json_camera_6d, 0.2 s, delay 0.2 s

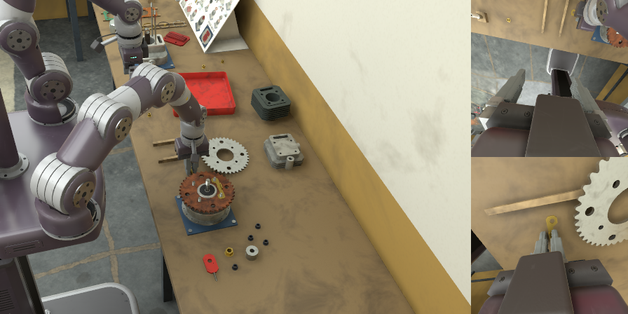R -139 39 1657, -8 72 69, 94 -17 29, 11. L -288 -213 1479, -8 72 69, 32 68 -66, 94. Base. Camera 1199, 9 -72 -69
{"right": {"position": [-0.139, 0.039, 1.657], "rotation": [-0.324, -0.675, 0.663, 0.942, -0.168, 0.290], "gripper": 0.011}, "left": {"position": [-0.288, -0.213, 1.479], "rotation": [0.943, -0.170, 0.285, 0.322, 0.678, -0.661], "gripper": 0.094}, "base": [0.000, 0.000, 0.000]}

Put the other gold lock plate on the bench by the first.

{"right": {"position": [-0.137, 0.025, 1.643], "rotation": [-0.324, -0.675, 0.663, 0.942, -0.167, 0.290], "gripper": 0.011}, "left": {"position": [-0.288, -0.213, 1.479], "rotation": [0.943, -0.171, 0.284, 0.322, 0.678, -0.661], "gripper": 0.094}, "base": [0.000, 0.000, 0.000]}
